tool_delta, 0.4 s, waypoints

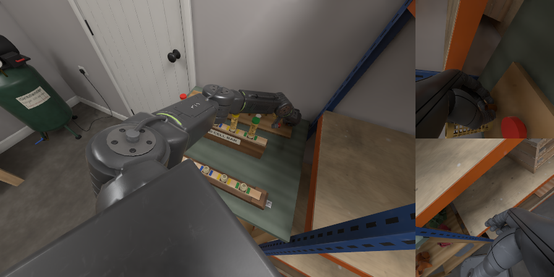R 365 490 -213, -63 48 61, 74 62 28, 81, tips 13 -10 103, 18 89 104, 3 90 105, -11 90 102, -24 88 86. L 386 565 524, 10 88 47, -97 -1 23, 7, tips 13 -30 104, 20 -50 105, 5 -49 105, -9 -34 54, -18 -33 49. Base. Head 53 53. Camera 594, 0 80 61, 100 0 0

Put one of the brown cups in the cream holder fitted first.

R500500500 L480501463501500500493t500494498i500505499m500504499r500500497l501500497 B500500500
